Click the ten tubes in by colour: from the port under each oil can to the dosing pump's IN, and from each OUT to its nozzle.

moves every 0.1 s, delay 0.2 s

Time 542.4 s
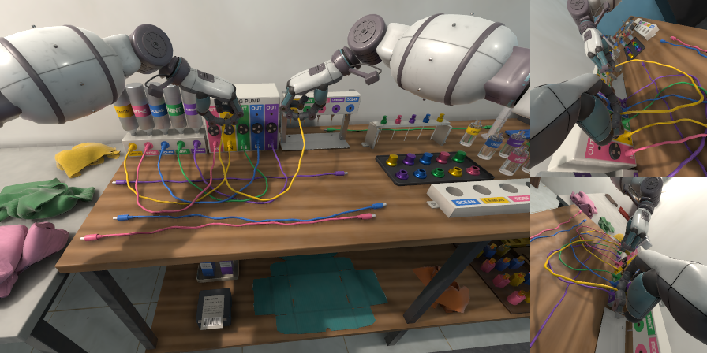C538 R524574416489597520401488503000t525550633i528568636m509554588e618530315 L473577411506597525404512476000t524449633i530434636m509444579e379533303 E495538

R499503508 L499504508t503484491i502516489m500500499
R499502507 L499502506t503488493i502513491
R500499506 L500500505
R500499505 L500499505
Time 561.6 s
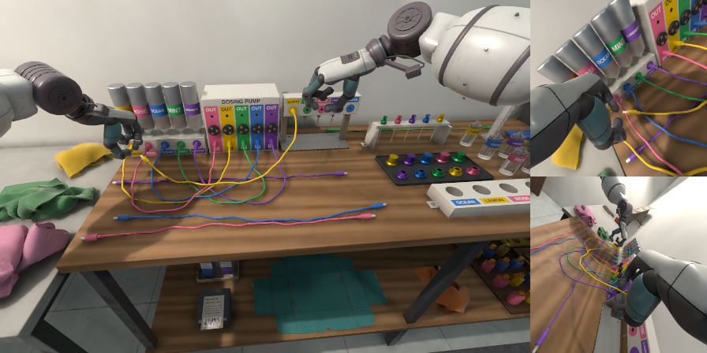C538 R538565410477594525403477498005t524540633i527576635m509554593e632531305 L404595401500600500480500402005t524460633i527423635m509445593e349528272 E495538

L510510502504515502500
L510510502504516502500
L509510502504516502500
L510511502504517502500e502507504
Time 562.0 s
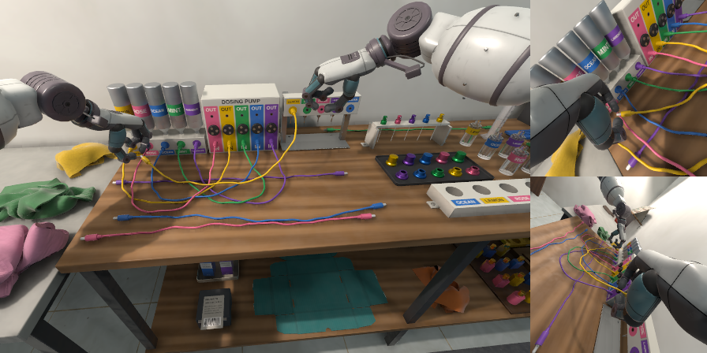C538 R538565410477594525403477498005t524540633i527576635m509554593e632531305 L408599402497600506461504408005t524460633i527423635m509445593e350532273 E495538

L510511502505517502500
L509510502505516502500
L508510502504515502500
L507512501503513501500
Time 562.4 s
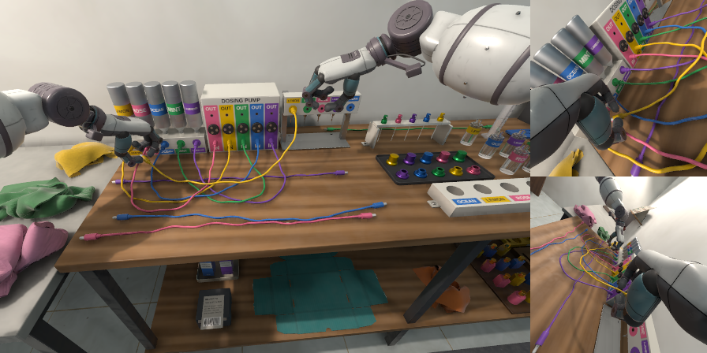C538 R538564409477594525403477498005t524540633i527576635m509554593e632531305 L412602403496599514440508421005t524460633i527423635m509445593e350535274 E495538

L506514501502510501500
L503515501
L502516500500502500500
L500514500
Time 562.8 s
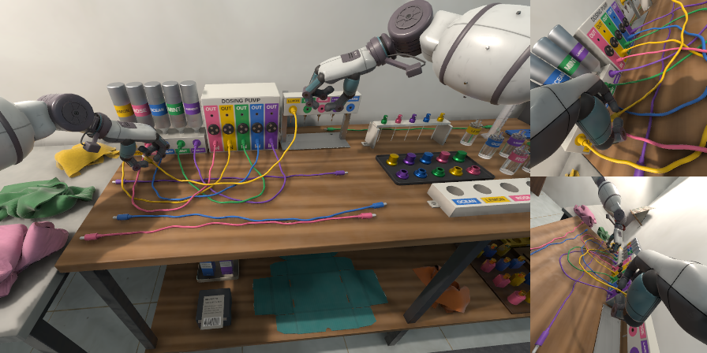C538 R538564409477594525403477498005t524540633i527576635m509554593e632531305 L414607404497598518429510431005t524460633i526424635m509445593e351539275 E495538

L500511500i500500501e501500501
L500510500t500499500i500503501
Lt500497500i500505500
Lt500502500
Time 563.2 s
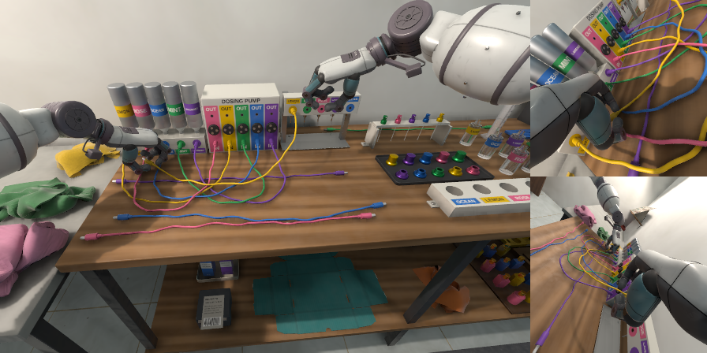C538 R538564409477594525403477498005t524540633i527576635m509554593e632531305 L415609404498598520428512432004t524459633i526424636m509446592e351540276 E495538

Li501506500
hold
Li501505500
Lt502489497i502509495m500500499
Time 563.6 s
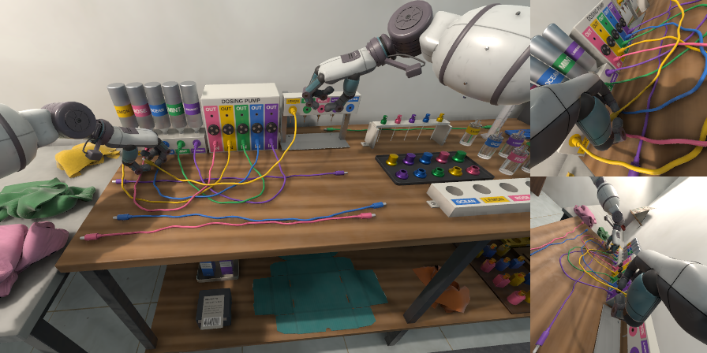C538 R538564409477594525403477498005t524540633i527576635m509554593e632531305 L415609404498598520428512432003t524461633i527428636m509446592e351540275 E495538

Lt503479491i504518489m500500496
Lt504472485i505523483
Lt504474485i505522485m500500496
R500500500 L499506500t503478488i504518489m500500496
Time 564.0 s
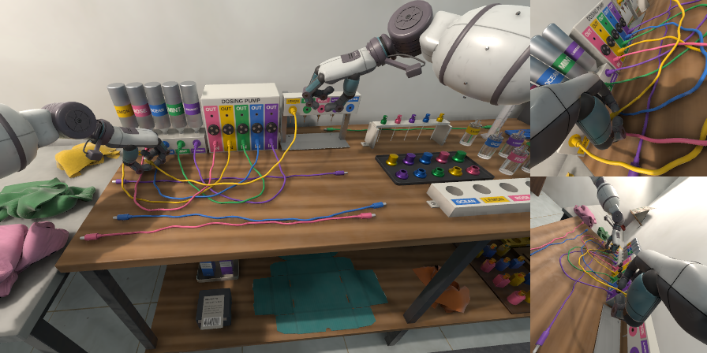C538 R538564409477594525403477498005t524540633i527576635m509554593e632531305 L415610404498598520428512432000t525452631i529437632m509445589e351540275 E495538

R500499499 L499502500i504518488
R500498498 L499493499t503477487i504519487m500500496
R500496496 L499481499t504476486i505521486m500500496
R501494494 L504468499499501501500m500500496
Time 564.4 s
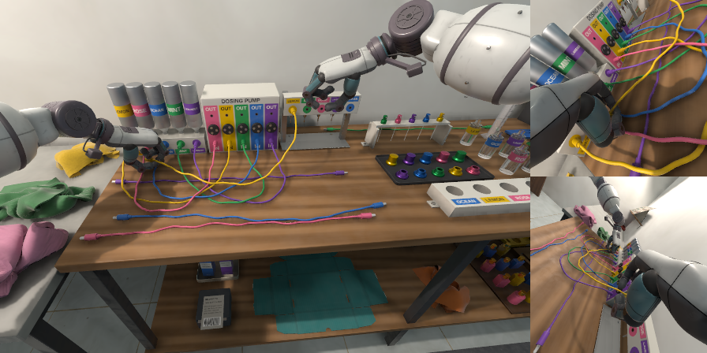C538 R538563409477594525403477498005t524540633i527576635m509554593e633531304 L415608403497598519428511431000t525451632i528437633m509445585e351540275 E495538

R501493492 L512460497499502502500t504476485i505522485m500500496e502480502
R501494492 L521457494499505502500t504475484i505523484m500500497e504478505
R501494494 L529458491499507503500m500499498
R501497496 L534462490498508503500i505523483
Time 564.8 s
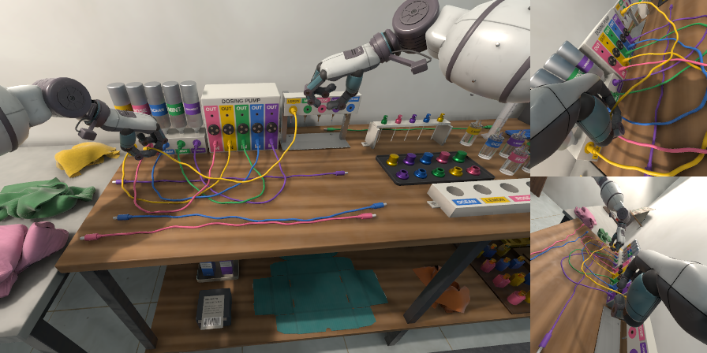C538 R538561406477594525403477498005t524540633i527576635m509554593e635530303 L419593402496598518425509434000t525450633i528437634m509445580e352533276 E495538

L523475494498506502500t504474483m500500499
L508491498
hold
L499501500500500500500
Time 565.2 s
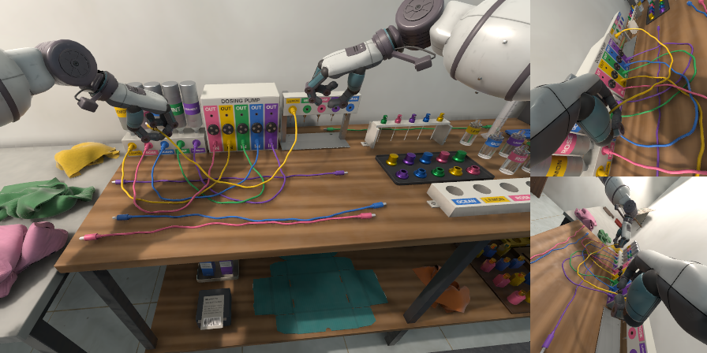C538 R539559405477594525403477498005t524540633i527576635m509554593e635530302 L428582399494598517420505440000t524450633i528437634m509444579e354528278 E495538

hold
hold
hold
hold
